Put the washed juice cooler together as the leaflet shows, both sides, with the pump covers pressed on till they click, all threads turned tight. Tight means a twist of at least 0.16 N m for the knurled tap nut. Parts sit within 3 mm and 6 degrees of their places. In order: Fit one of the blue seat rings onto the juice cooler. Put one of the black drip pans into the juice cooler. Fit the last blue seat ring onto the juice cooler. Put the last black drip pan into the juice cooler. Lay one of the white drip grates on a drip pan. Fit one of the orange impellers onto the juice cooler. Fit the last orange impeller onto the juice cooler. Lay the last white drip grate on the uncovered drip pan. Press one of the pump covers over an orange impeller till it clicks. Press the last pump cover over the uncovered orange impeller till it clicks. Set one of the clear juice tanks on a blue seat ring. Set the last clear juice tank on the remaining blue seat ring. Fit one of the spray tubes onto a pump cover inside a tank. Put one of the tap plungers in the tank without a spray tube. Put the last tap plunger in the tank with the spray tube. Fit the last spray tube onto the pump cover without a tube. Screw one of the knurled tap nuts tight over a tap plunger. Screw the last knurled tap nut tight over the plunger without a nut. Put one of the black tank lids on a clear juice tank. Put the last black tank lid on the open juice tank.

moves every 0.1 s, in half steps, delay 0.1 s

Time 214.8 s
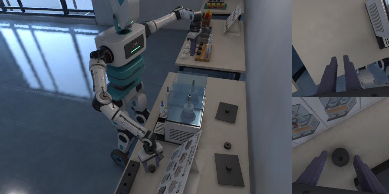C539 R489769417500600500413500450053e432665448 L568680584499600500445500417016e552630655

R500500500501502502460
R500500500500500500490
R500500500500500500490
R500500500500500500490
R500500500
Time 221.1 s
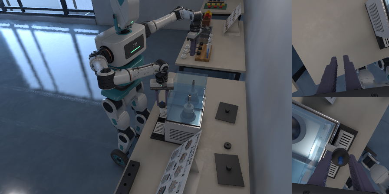C539 R509709487500600500401500513040e443634451 L568680584499600500445500417016e552630655

R502500501500588500510
R500500500500554500507
R500500500500520500500
hold
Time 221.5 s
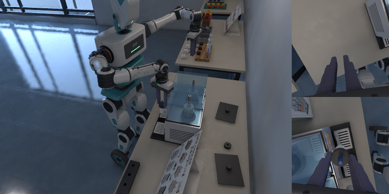C539 R509709487500600500425500567040e443633451 L568680584500600500445500417016e552630655

hold
hold
hold
hold
R500500500500454500500
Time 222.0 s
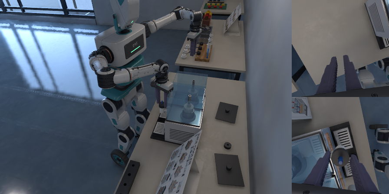C539 R509709487500600500427500568047e443632451 L568680584499600500445500417016e552630655

R500500500500408500500
R500502500500392500500e500502500
R500502500500392500500
R500500500500392500500
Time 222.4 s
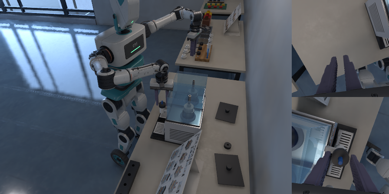C539 R509710487500600500400500508047e443634451 L568680584499600500445500417016e552630655

R500500500500392500500
R500502500500392500500e502506499
R500502500500392500500
R500502500500392500500
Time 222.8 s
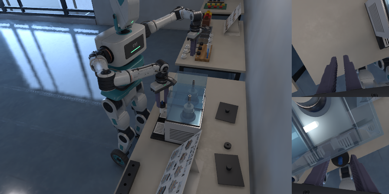C539 R509710487500600500427500432047e443635450 L568680584500600500445500417016e552630655

R499502498500392500500e502502501
R499500498500392500500
R500500500498392501500
R500502500498392501500
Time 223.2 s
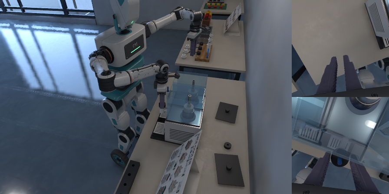C539 R509710487500600500501500400047e443637450 L568680584499600500445500417016e552630655

R500502500500392500500e500500500
R500502500500392500500
R500500500500392500500
R500500500500392500500
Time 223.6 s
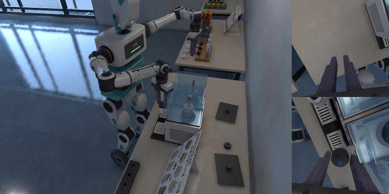C539 R509710487500600499574500433047e444638450 L568680584500600500445500417016e552630655

R500502500500392500500e500502500
R500502500500392500500
R501500502500392500500
R500500500500392500500
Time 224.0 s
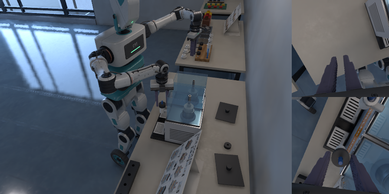C539 R509710487500600499599500510047e444639450 L568680584499600500445500417016e552630655

R500502500500400500489e498500499
R502502499499438498500
R502500499
R500500500500498500500
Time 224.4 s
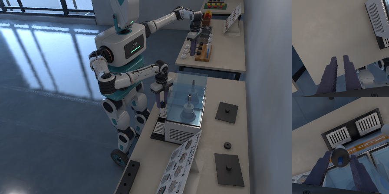C539 R509711487501600499577500564044e443640450 L568680584500600500445500417016e552630655

hold
hold
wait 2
R500500500500546500500
R500500500500592500500
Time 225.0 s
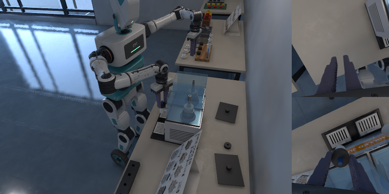C539 R509711487501600499580500560041e443640450 L568680584499600500445500417016e552630655

R500500500500606500500e502496501
R500500500500608500500
R500500500500608500500e502494501
R500500500500608500500
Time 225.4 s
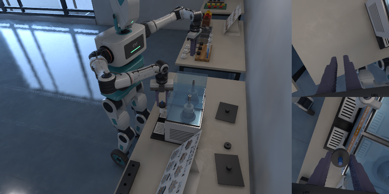C539 R509711487500600499598500483041e444640450 L568680584499600500445500417016e552630655

R500500500500608500500
R500500500500608500500e501490502
R500500500500608500500
R500500500500608500500
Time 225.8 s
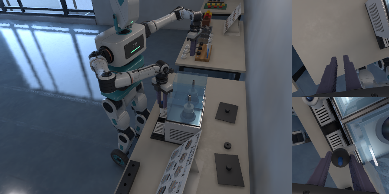C539 R509711487499600499554500416041e444638450 L568680584499600500445500417016e552630655

R500500500500608500500
R500500500500608500500e500494500
R500500500500608500500
R500500500500608500500
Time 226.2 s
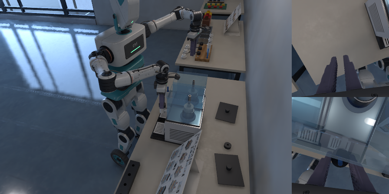C539 R509711487499600500474500403041e444637450 L568680584500600500445500417016e552630655

R500500500500608500500e498494501
R500500500500608500500
R500500500500608500500e498492501
R500500500500608500500
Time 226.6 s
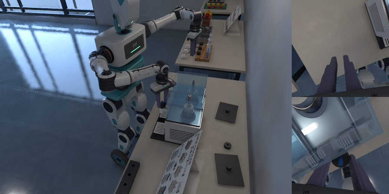C539 R509711487499600501411500454041e444636450 L568680584499600500445500417016e552630655

R500500500500608500500
R500500500500608500500e498492501
R500500500500608500500
R500500500500600500510
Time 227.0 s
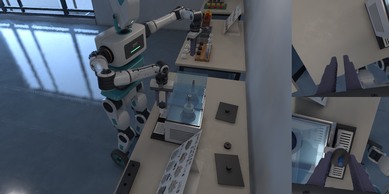C539 R509711487500600501406500535041e443635450 L568680584499600500445500417016e552630655

R500500500500562500506
hold
hold
R499500498500500500500
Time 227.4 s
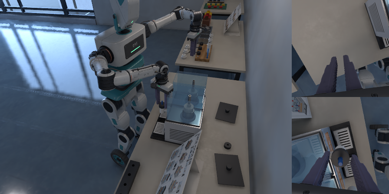C539 R509711487500600501426500567051e443635450 L568680584499600500445500417016e552630655

hold
R500500500
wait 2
R500500500500454500500e501492502
R500500500500408500500
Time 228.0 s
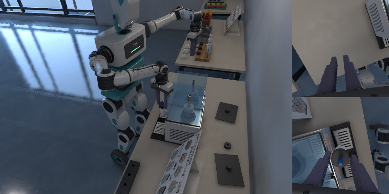C539 R509711487500600501426500567047e443635450 L568680584499600500445500417016e552630655

R500498500500394500500
R500500500500392500500
R500500500500392500500
R500500500500392500500e504504501
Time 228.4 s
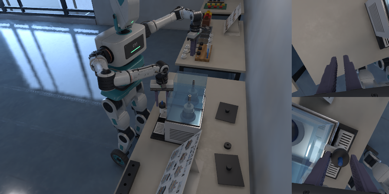C539 R509711487500600501400500497047e443636450 L568680584499600500445500417016e552630655

R500500500500392500500
R500498500500392500500
R500500500500392500500e502500501
R500500500500392500500
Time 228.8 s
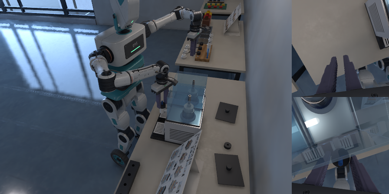C539 R509711487499600501435500424047e444637450 L568680584500600500445500417016e552630655

R500498500500392500500
R500500500500394500500
R499502498500394500500e500500500
R500500500500392500500
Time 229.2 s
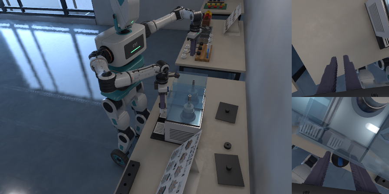C539 R509711487499600500511500401047e444638450 L568680584499600500445500417016e552630655

R500498500499392498500
R500500500499392498500
R500500500500392500500e500500500
R500500500500392500500
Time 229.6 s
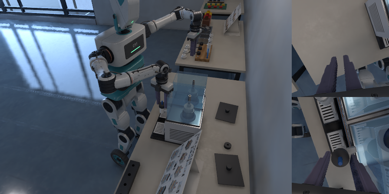C539 R509711487500600500581500441047e444639450 L568680584499600500445500417016e552630655

R500498500500392500500
R500500500500392500500
R502500499500394500500e500500500
R500500500499402498489
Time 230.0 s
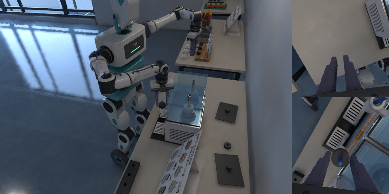C539 R509711487500600500598500520047e444640450 L568680584500600500445500417016e552630655

R500498500499438498500
R500500500500478500500
hold
hold
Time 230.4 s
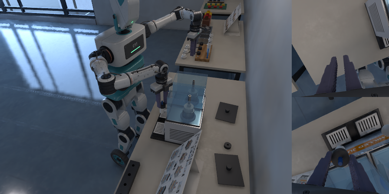C539 R509711487501600500577500564041e443640450 L568680584499600500445500417016e552630655

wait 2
R500500500500546500500
R500500500500592500500e502494501
R500500500500606500500
R500500500500608500500
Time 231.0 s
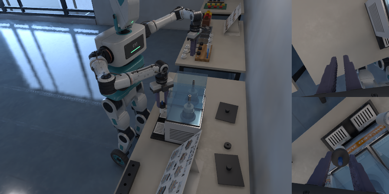C539 R509711487501600500594500533041e443640450 L568680584500600500445500417016e552630655

R500500500500608500500e505494503
R500500500500608500500
R500500500500608500500
R500500500501608502500e502494501
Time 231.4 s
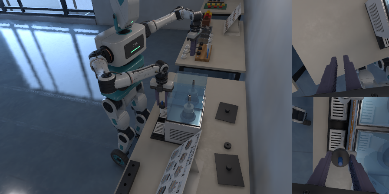C539 R509711487500600499588499453041e444639450 L568680584499600500445500417016e552630655

R500500500500608500500
R500500500500608500500
R500500500500608500500e498490501
R498500501500608500500
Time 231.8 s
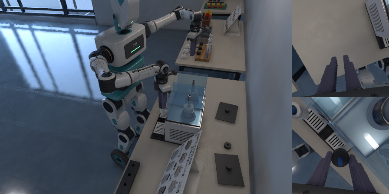C539 R509711487500600500525500403041e444638450 L568680584499600500445500417016e552630655

R498500501500608500500
R500500500500608500500
R500500500500608500500e498490501
R500500500500608500500
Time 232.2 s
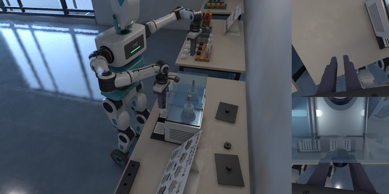C539 R509711487499600500445500416041e444637450 L568680584499600500445500417016e552630655

R500500500500608500500
R500500500500608500500
R500500500500608500500e498490501
R500500500500608500500
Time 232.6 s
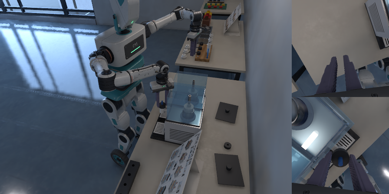C539 R509711487500600500401500484041e444636450 L568680584499600500445500417016e552630655

R500500500500608500500
R500500500500600500510
R500500500500562500506e498492501
R500500500500522500500
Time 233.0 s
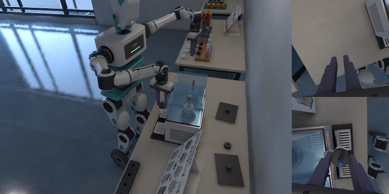C539 R509711487500600501420500560041e443635451 L568680584500600500445500417016e552630655

hold
hold
hold
hold
hold
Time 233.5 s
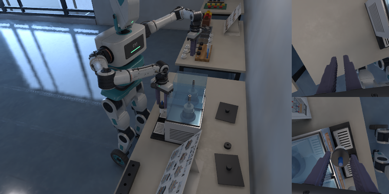C539 R509711487500600501426500567047e443634451 L568680584499600500445500417016e552630655

R500500500500454500500
R500500500500408500500
R500500500500394500500e499506498
R500500500500392500500
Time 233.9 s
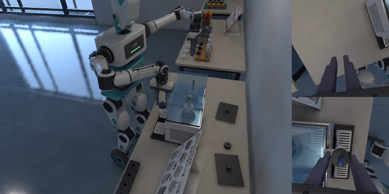C539 R509711487500600501404500529047e443635450 L568680584499600500445500417016e552630655

R500500500500392500500
R500500500500392500500e500502500
R500498500500392500500
R500498500500392500500
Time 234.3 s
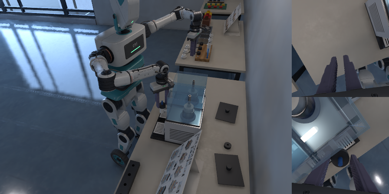C539 R509711487500600500414500449047e444636450 L568680584499600500445500417016e552630655

R500500500500392500500
R499500498500392500500e502500501
R500500500500392500500
R500500500500392500500
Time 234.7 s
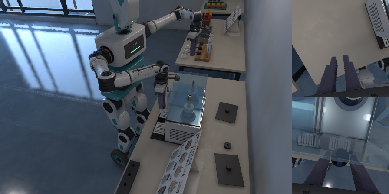C539 R509711487500600500480500402047e444637450 L568680584499600500445500417016e552630655

R500500500500392500500
R500500500500392500500e502498501
R500500500498392501500
R500498500498392501500
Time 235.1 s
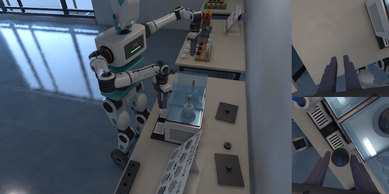C539 R509711487500600500559500419047e444638450 L568680584499600500445500417016e552630655

R500500500500392500500
R502500499502394499500e498502499
R500500500500394500500
R500500500500392500500
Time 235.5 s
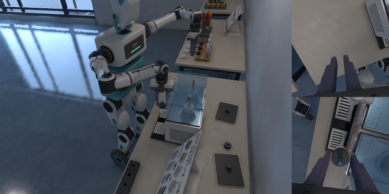C539 R509711487500600500599500489047e444639450 L568680584500600500445500417016e552630655

R500500500500392500500
R501500498499400498489e496496499
R500500500500438500500
R500498500500478500500
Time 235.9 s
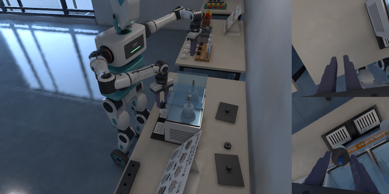C539 R509711487500600499578500562047e443640450 L568680584499600500445500417016e552630655

hold
R500500500
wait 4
R500500500500548500500
R500500500500594500500
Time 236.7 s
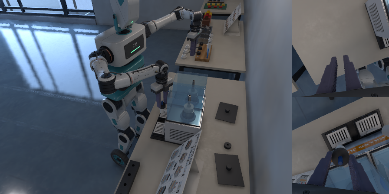C539 R509711487500600499577500564040e443640450 L568680584499600500445500417016e552630655

R500500500500606500500
R500500500500606500500e502496501
R500500500500608500500
R500500500500608500500
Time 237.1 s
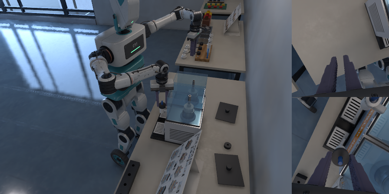C539 R509711487500600499600500493040e444640450 L568680584499600500445500417016e552630655

R500500500500608500500e502494501
R500500500500608500500
R500500500500608500500e501490502
R500500500500608500500
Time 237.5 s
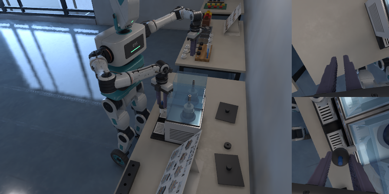C539 R509711487500600500562500422040e444639450 L568680584499600500445500417016e552630655

R502500499500608500500
R502500499500608500500
R500500500500608500500e501490502
R500500500500608500500
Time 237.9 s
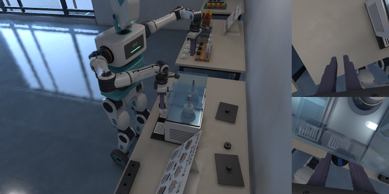C539 R509711487499600500484500401040e444638450 L568680584500600500445500417016e552630655

R500500500500608500500
R500500500500608500500
R500500500500608500500e501490502
R500500500500610500500
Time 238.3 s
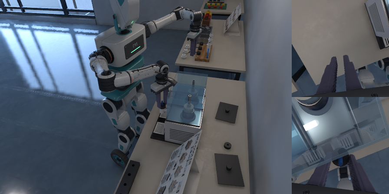C539 R509711487500600501416500445040e443637450 L568680584499600500445500417016e552630655

R500500500500608500500
R500500500500608500500
R500500500500608500500e501488502
R500500500500600500510
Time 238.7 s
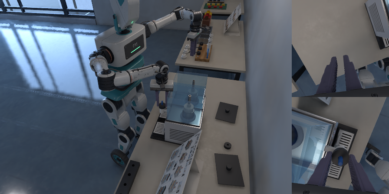C539 R509711487500600501403500525040e443635450 L568680584499600500445500417016e552630655

R500500500500562500507
R500500500500522500500
hold
hold
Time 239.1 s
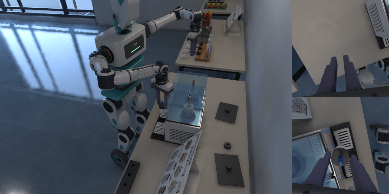C539 R509711487500600500427500568050e443634451 L568680584499600500445500417016e552630655

hold
hold
hold
R500500500500456500500
R500500500500410500500
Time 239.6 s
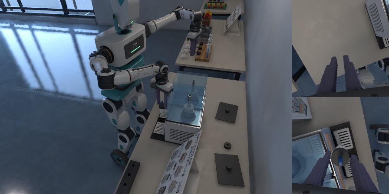C539 R509711487501600500426500568047e443634451 L568680584499600500445500417016e552630655

R500500500500396500500e500502500
R500500500500396500500
R500500500500396500500
R499500498501396502500
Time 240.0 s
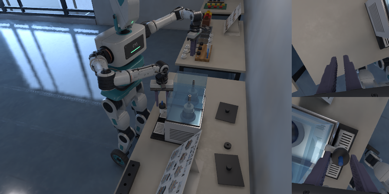C539 R509711487500600501400500501047e443635450 L568680584499600500445500417016e552630655

R498500501501396502500e504502501
R499500502500396500500
R500498500499396498500
R499500498500396500500
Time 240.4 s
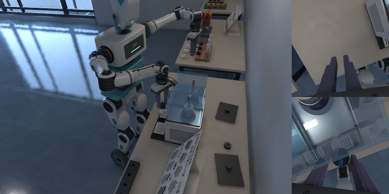C539 R509711487499600501430500429047e444637450 L568680584500600500445500417016e552630655

R500500500500396500500e502500501
R500500500500396500500
R500500500500396500500
R500500500500396500500
